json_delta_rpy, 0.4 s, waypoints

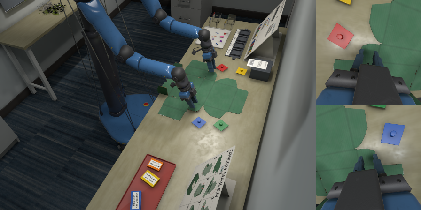R 661 -216 874, 34 11 -93, 0 -99 -12, 30. L 663 109 874, 34 -12 -93, -1 -99 12, 30. Base. Camera 997 -1136 1923, -36 58 -73, 89 44 -8

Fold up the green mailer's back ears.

{"right": {"position": {"x": 0.2, "y": -5.6, "z": -30.9}, "rotation": {"roll": 10.3, "pitch": -0.3, "yaw": 0.0}}, "left": {"position": {"x": -0.3, "y": 6.3, "z": -31.7}, "rotation": {"roll": -9.9, "pitch": 0.2, "yaw": 0.0}}, "base": {"forward": 0.0, "left": 0.1, "turn_left": 0.0}}
